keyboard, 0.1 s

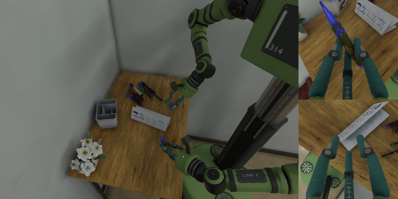R 99 635 552, -58 80 -16, -72 -40 57, 38. L 61 665 350, -61 36 70, 67 -23 70, 23. Camera 799, -1 73 68, 100 1 0

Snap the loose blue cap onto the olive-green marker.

R> d3 f8 w12 e3 l4 L> a1 f1 s2 k2 e1 j4 x22
